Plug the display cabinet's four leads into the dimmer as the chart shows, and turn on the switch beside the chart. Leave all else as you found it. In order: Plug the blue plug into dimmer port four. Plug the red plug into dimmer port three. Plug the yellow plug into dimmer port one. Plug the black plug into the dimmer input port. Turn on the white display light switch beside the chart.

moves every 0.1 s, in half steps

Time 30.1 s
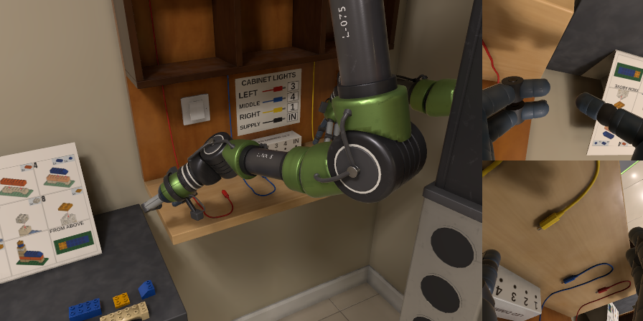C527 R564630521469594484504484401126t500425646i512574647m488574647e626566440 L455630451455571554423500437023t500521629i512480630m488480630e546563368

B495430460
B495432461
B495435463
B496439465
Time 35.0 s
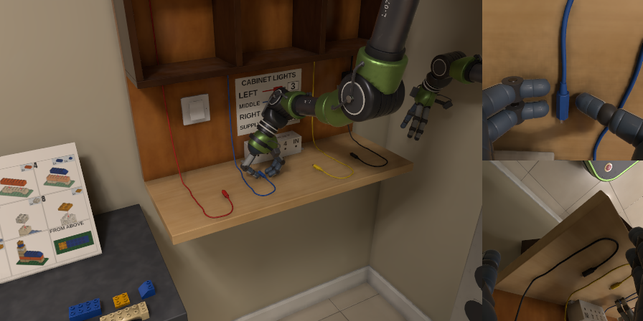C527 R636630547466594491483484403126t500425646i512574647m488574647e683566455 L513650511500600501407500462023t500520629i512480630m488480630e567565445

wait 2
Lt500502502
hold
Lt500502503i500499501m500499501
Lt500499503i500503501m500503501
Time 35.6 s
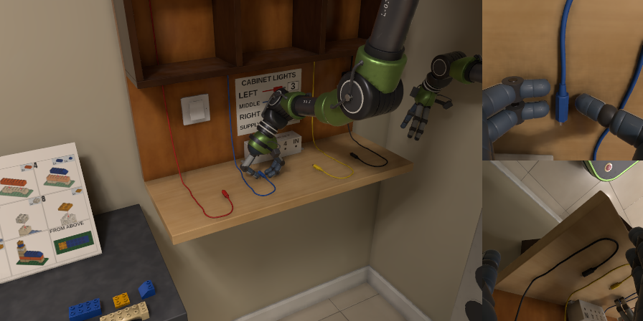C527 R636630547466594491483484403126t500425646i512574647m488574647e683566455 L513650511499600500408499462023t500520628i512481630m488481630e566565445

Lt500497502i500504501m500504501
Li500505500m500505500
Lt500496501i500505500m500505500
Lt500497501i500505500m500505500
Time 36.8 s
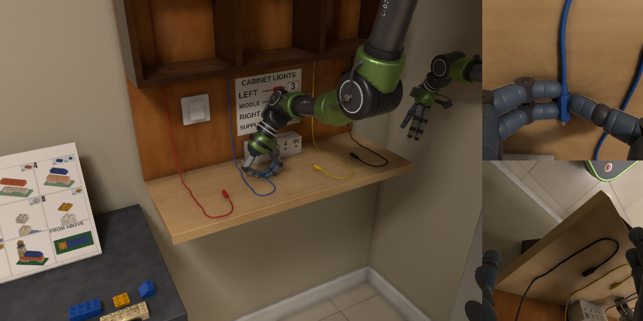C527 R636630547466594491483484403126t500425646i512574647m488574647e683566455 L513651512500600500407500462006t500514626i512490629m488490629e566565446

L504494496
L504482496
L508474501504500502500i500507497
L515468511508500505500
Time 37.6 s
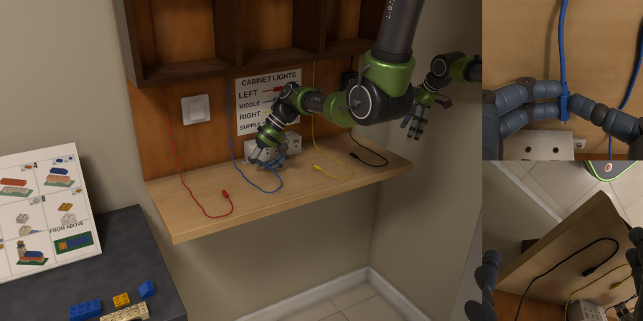C527 R636630547466594491483484403126t500425646i512574647m488574647e683566455 L519644517494599512407499463005t500513627i512491630m488490630e571566439

L572480563521504511500
L571490567498504498500
L567502570477504489500
L565510570465502482500
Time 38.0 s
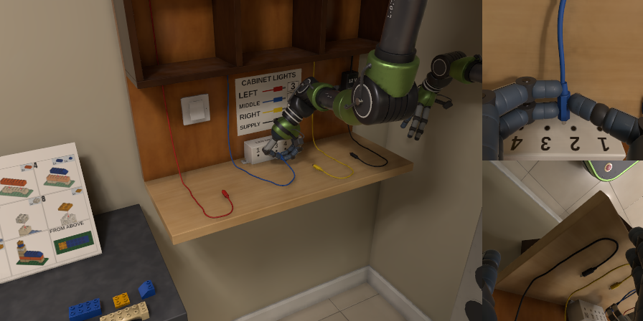C527 R636630547466594491483484403126t500425646i512574647m488574647e683566455 L529642525490598520407498464005t500513627i512491630m488490630e571566442

L556512558465502482500
L547510547469502484500
hold
L517500513
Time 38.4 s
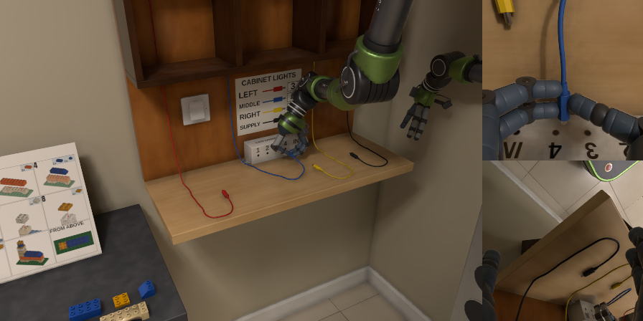C527 R636630547466594491483484403126t500425646i512574647m488574647e683566455 L537644534499600502406500465005t500513627i512491630m488490630e569562459

hold
hold
hold
hold
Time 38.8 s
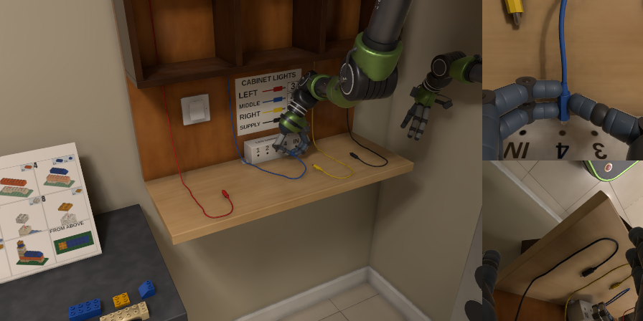C527 R636630547466594491483484403126t500425646i512574647m488574647e683566455 L539644535500600499406500466005t500513627i512491630m488490630e569561461

hold
hold
L498498502500502500500
L496496506
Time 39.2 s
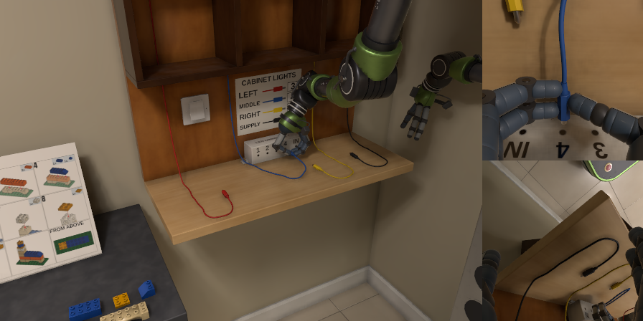C527 R636630547466594491483484403126t500425646i512574647m488574647e683566455 L539644536501600499406500466005t500513627i512491630m488490630e569561461

L493496515
L491496519
L489496523
L488494527
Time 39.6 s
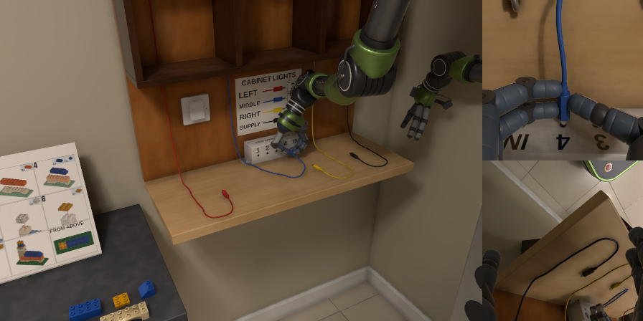C527 R636630547466594491483484403126t500425646i512574647m488574647e683566455 L537644538501600499406500467005t500513627i512491630m488490630e568559464

L488494527
L488494525t500491495i500508496m500509495
L489494523
hold
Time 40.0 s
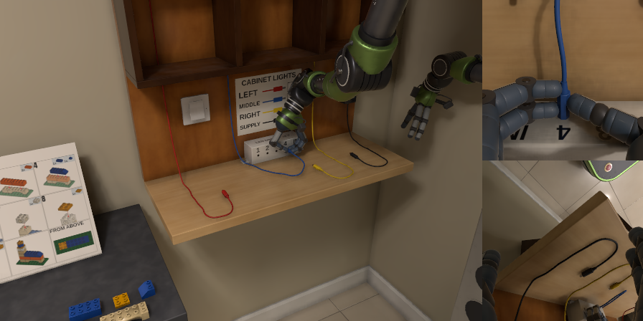C527 R636630547466594491483484403126t500425646i512574647m488574647e683566455 L536644540501600499406500467005t500512627i512491630m488490630e568558468

L495498508500500500500
L498498502
L500498498
L502498494
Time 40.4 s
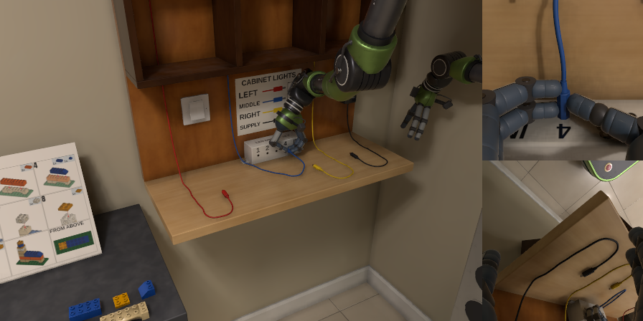C527 R636630547466594491483484403126t500425646i512574647m488574647e683566455 L536644541501600499406500467005t500512627i512491630m488490630e568558468

L502498494
hold
hold
hold
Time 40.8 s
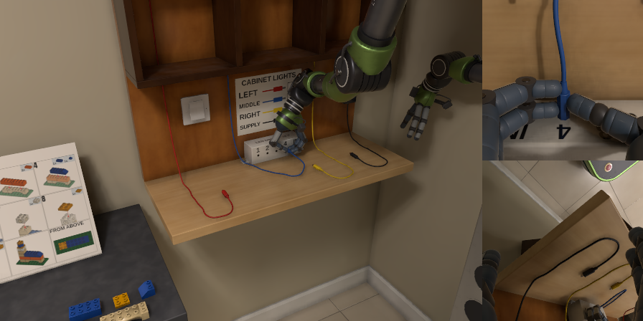C527 R636630547466594491483484403126t500425646i512574647m488574647e683566455 L536644540501600499406500467005t500512627i512491630m488490630e568558467

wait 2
Lt500496498i500504498m500504498
Lt500500499i500501500m500501500
Lt500502500i500499500m500499500
Lt500503500i500497500m500497500
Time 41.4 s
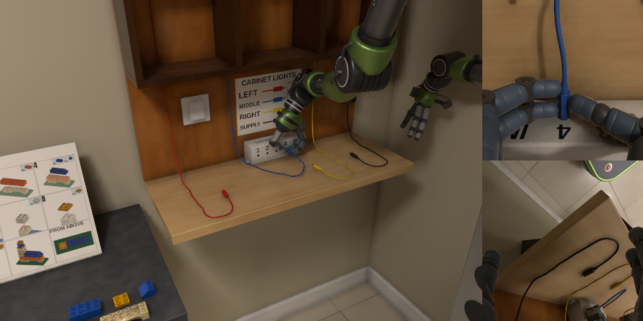C527 R636630547466594491483484403126t500425646i512574647m488574647e683566455 L537644540501600499406500467007t500514627i512490631m488490631e568558467

Lt500503500i500496499m500496499
Lt500504500i500496500m500496500
Lt500502500i500494500m500495500
Lt500501501m500496500
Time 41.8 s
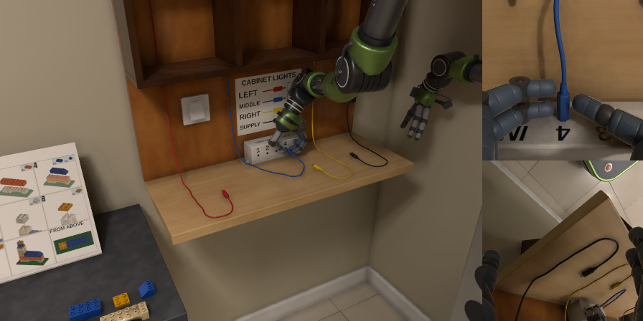C527 R636630547466594491483484403126t500425646i512574647m488574647e683566455 L537644540501600499406500467015t500517627i512486630m488485630e568558467

L502494496504500502500t500501502m500497500
L503486492512498505500
L505474484523496511500
L506462476533494516500t500501501
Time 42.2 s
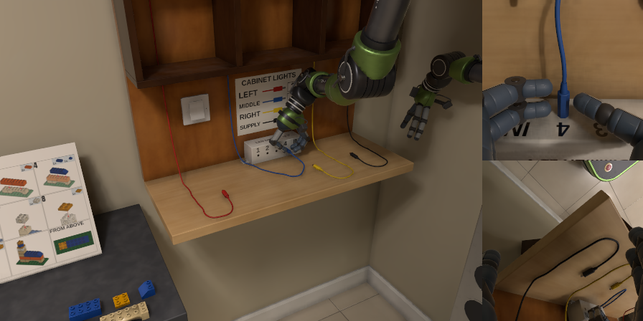C527 R636630547466594491483484403126t500425646i512574647m488574647e683566455 L537642539498600505406500466019t500518629i512483630m488482630e569560462

L495458462539494517500
L476464447543496519500
L453474433545496519500
L435482422548498521500
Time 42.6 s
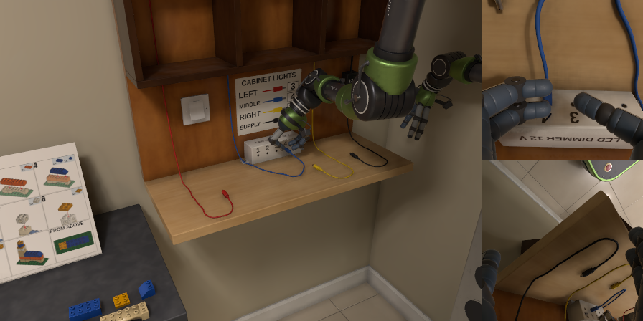C527 R636630547466593491483484403126t500425646i512574647m488574647e683566455 L533637532488596527407499463020t500519629i512482630m488482630e572566443

L424486415548498521500
L420488409548500523500
L418488407548498523500
L420492407548500523500
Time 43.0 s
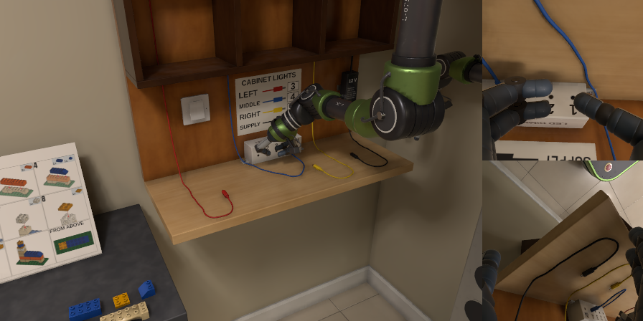C527 R636630547466594491483484403126t500425646i512574647m488574647e683566455 L522635521479586546407498462020t500519629i512482630m488482630e577567422

L418494407537500520500
L413496404523502512500
L407498400504502506500
L401502396492502501500
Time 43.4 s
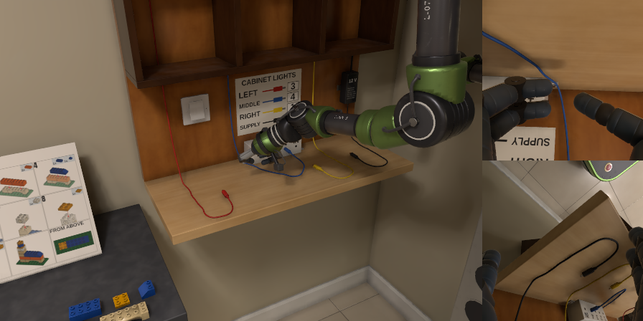C527 R636630547466594491483484403126t500425646i512574647m488574647e683566455 L509634508474576559407497463020t500519629i512482630m488482630e585566413

L397506395484502497500
L395508395480504495500
L403506402480504495500
L420506417482502497500
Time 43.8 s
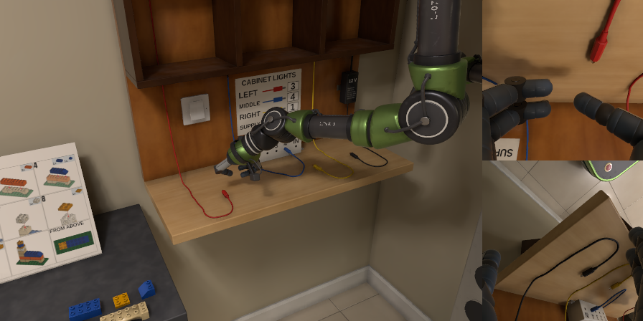C527 R636630547466594491483484403126t500425646i512574647m488574647e683566455 L491636490477582552406496465020t500519629i512482630m488482630e588566418

L442504440
L466502464492500501500
L485500481496500500500
hold
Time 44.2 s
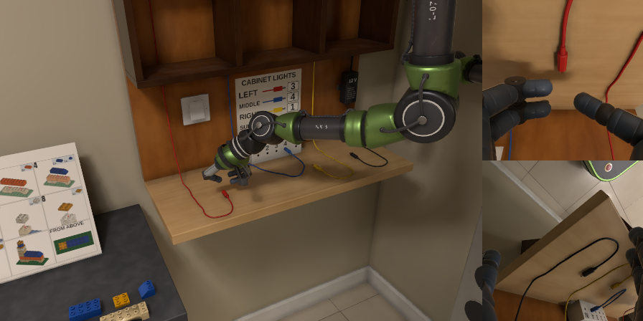C527 R636630547466594491483484403126t500425646i512574647m488574647e683566455 L486636485478585548406495466020t500519629i512482630m488482630e586566421

hold
hold
hold
L500504500492500497500t500502500i500498500m500498500
L502510500484500493500
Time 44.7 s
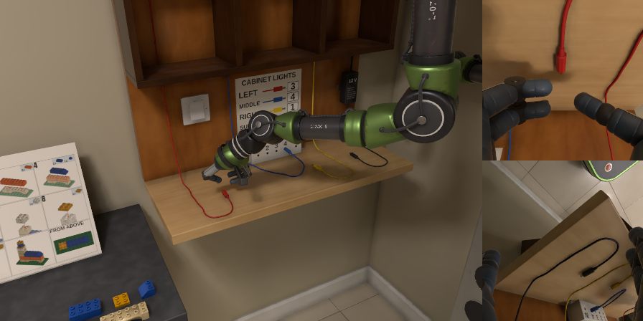C527 R636630547466594491483484403126t500425646i512574647m488574647e683566455 L486637484478586547406495466021t500520629i512482630m488482630e586567421

L500518500473500488500i500498500m500498500
L502524500465500482500
L502528502458500479500
L502530502454500479500
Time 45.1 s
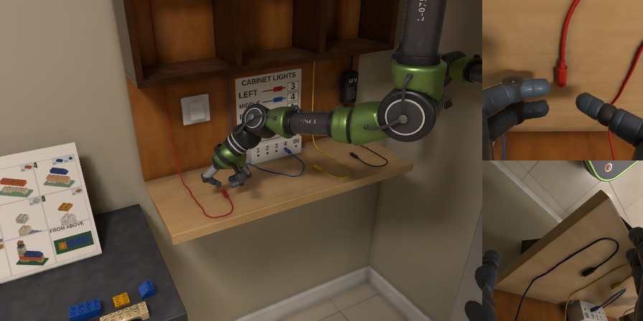C527 R636630547466594491483484403126t500425646i512574647m488574647e683566455 L486640484484593533406496466024t500521629i512480630m488480630e580567424

L502530502454500479500
L500528502454500479500
L500524502461500483500
L500520502469500486500
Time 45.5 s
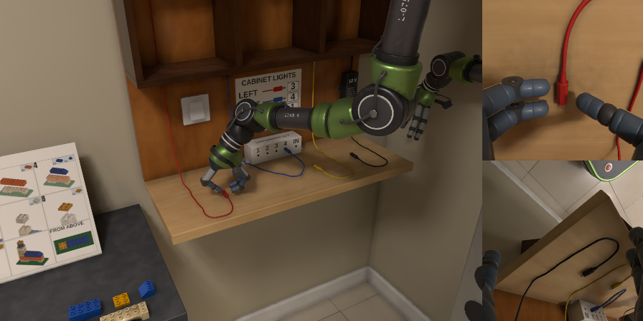C527 R636630547466594491483484403126t500425646i512574647m488574647e683566455 L486645484496600509406499467024t500521629i512480630m488480630e570567431

L502520500479500489500
L502524500
L502528498492500497500
L502528498
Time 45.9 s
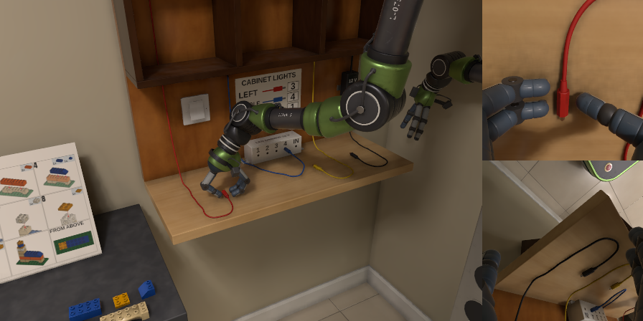C527 R636630547466594491483484403126t500425646i512574647m488574647e683566455 L486649484499600501406500467024t500521629i512480630m488480630e566566436

L502520498496500498500
hold
hold
Lt500501502
Lt500502502
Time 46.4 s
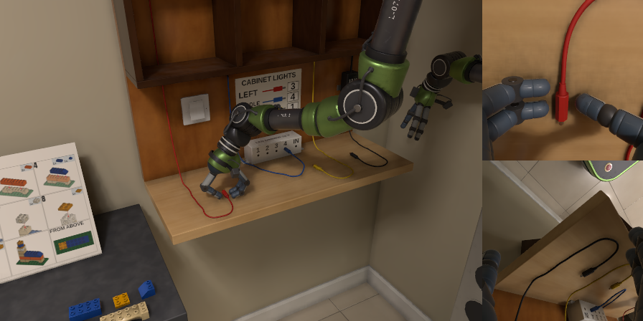C527 R636630547466594491483484403126t500425646i512574647m488574647e683566455 L486650484499600499406499467023t500520628i512480630m488480630e564566437

hold
Lt500498502i500504500m500504500
Lt500497501
Li500505500m500505500
Lt500497501i500505500m500505500
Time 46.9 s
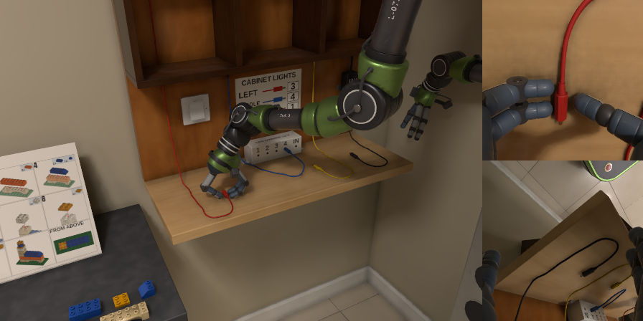C527 R636630547466594491483484403126t500425646i512574647m488574647e683566455 L486650484499600500406499467017t500518628i512484630m488484630e564566437

Lt500497501i500505500m500504500
Li500505500m500504500
Lt500497502i500504501m500504501
Lt500497502i500504501m500504501
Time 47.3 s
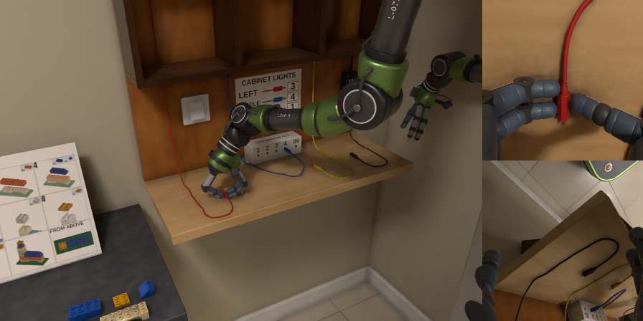C527 R636630547466594491483484403126t500425646i512574647m488574647e683566455 L486650484499600500406499467009t500515628i512489630m488489630e564566437

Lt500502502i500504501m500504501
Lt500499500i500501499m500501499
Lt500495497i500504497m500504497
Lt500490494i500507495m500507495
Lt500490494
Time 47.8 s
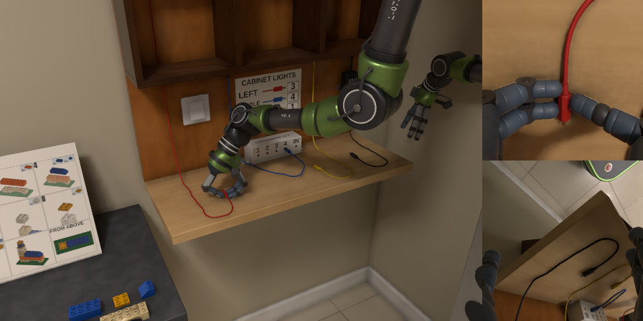C527 R636630547466594491483484403126t500425646i512574647m488574647e683566455 L486650484500600500406500467006t500514627i512491630m488490629e564566437

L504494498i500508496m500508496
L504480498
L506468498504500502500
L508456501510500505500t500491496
